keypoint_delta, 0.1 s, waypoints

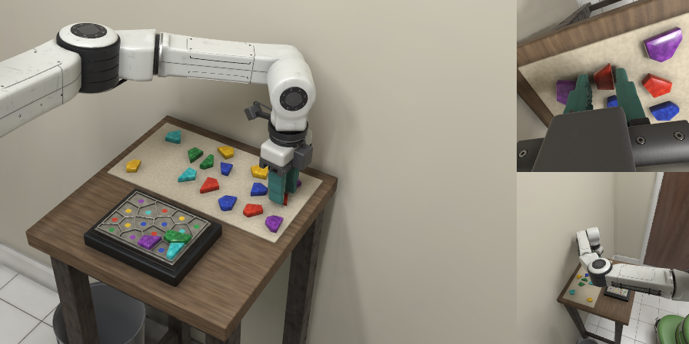R 78 809 947, 0 100 0, -59 0 -81, 30. Base. Camera 836, 3 63 78, 100 -4 0

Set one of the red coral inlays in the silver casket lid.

R500507500490499487509499513 B500500500
